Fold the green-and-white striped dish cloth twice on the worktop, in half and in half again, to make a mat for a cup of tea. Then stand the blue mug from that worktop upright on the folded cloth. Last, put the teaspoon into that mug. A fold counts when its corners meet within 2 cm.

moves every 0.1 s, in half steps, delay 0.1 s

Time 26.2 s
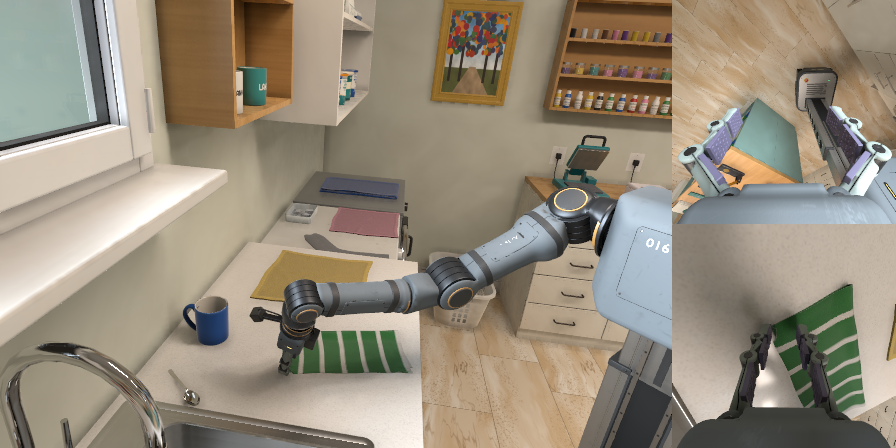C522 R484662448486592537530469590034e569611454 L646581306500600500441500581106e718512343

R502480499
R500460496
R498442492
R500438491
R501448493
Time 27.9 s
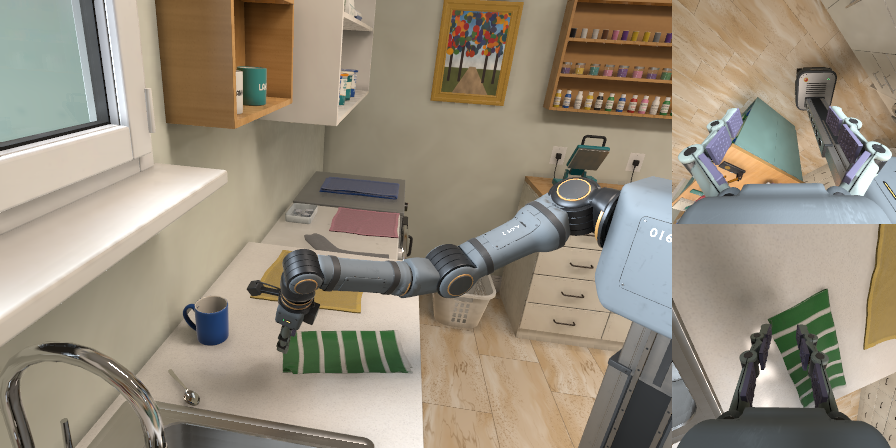C522 R483644446485592537530469590034e568603453 L646574305500600500441500581106e718507343

R503438501e498438496 L503438501e492440502
R503442501e498440496 L503444501e493442499
R503446501e498440496 L502448499e494444497
R503456501e500442496 L503458501e495448491
L503472501
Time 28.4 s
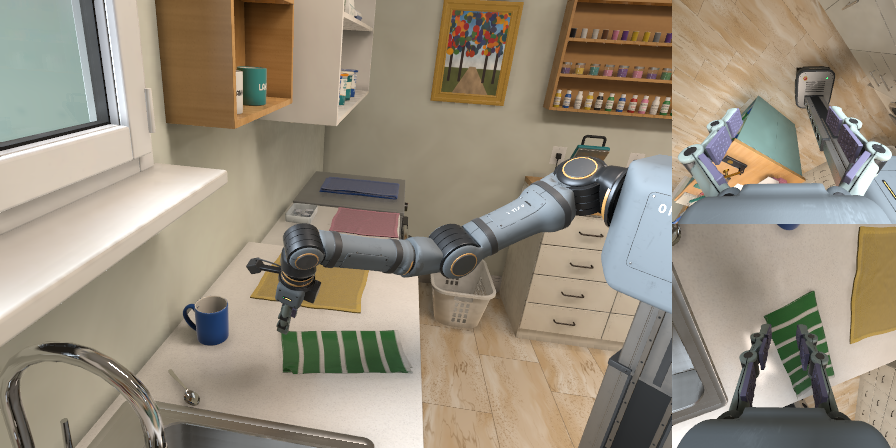C522 R483632446485592537530469590034e568592453 L646562305500600500441500581106e718495344

hold
hold
hold
R510500506502496499500
R519502510501490497500
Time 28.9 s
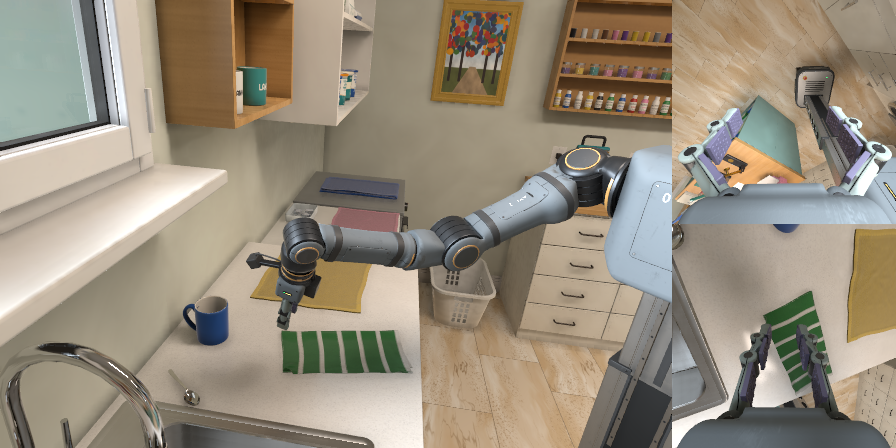C522 R483630446486592537530469590034e568587453 L646560305500600500441500581106e718491343

R537510519503480492500
R551516525502470486500
R561524531502462483500
R567526533504456482500
R567526533504454482500
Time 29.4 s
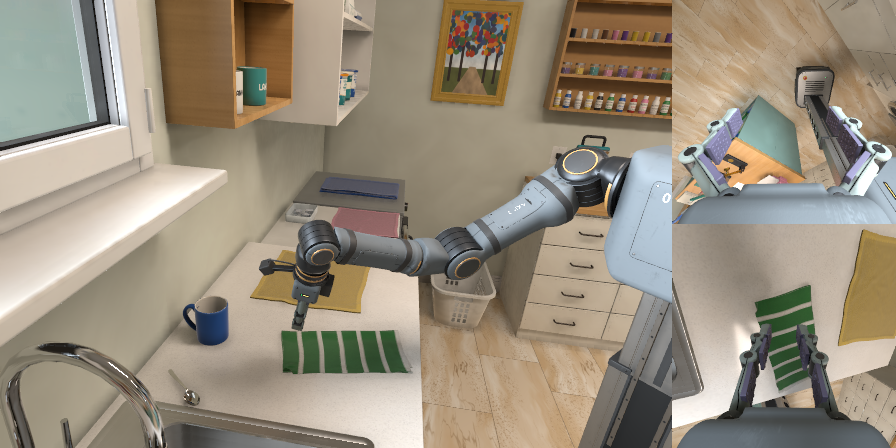C522 R491633450486592536512466593034e572596459 L646560305500600500441500581106e718491343

R566526531506454481500
R563524530506454481500
R562524528506454481500
R560522528506454481500
R558522528506454481500
